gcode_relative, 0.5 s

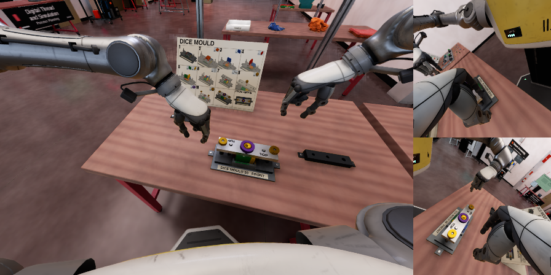R 424 -306 203, 0 0 -100, 34 94 0, 23, tips 14 23 134, 16 78 136, 7 46 80, -11 44 71. L 405 0 152, 0 0 -100, 47 88 0, 23, tips 14 -24 134, 16 -78 136, 7 -47 80, -11 -44 71. Base. Camera 131 -10 473, 64 -7 -77, -10 -99 0

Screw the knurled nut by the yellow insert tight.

M2
